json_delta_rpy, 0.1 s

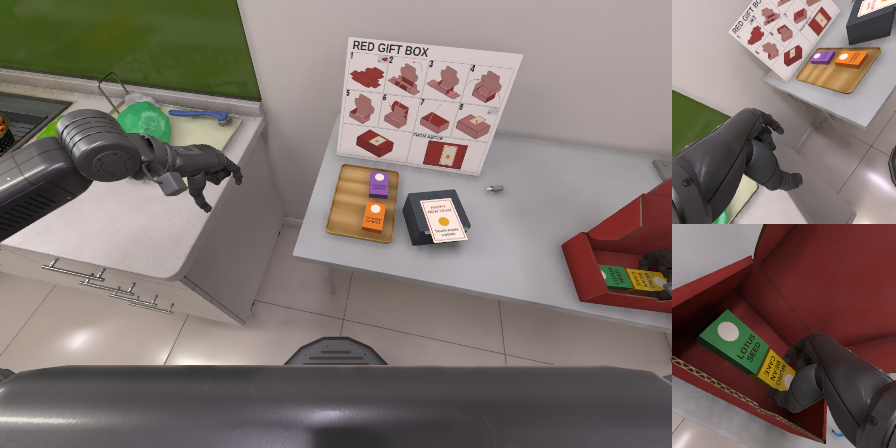R 268 -694 884, -3 -24 -97, 99 -15 1, 28, tips 15 17 124, 16 76 125, 6 45 62, -10 42 56, -22 42 51. L 408 234 1015, 0 0 -100, -82 57 0, 47, tips 15 -5 125, 15 -89 125, 6 -44 74, -10 -40 66, -22 -39 59. Base. Head 0 58. Camera 59 -1 1455, 53 0 -85, 0 -100 0

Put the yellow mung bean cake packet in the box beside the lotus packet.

{"right": {"grip": 0.15, "thumb": {"thumb_x": -1.0, "thumb_y": -7.0, "thumb_z": 0.0}, "index": {"index_x": 0.0, "index_y": 6.0, "index_z": 1.0}}}
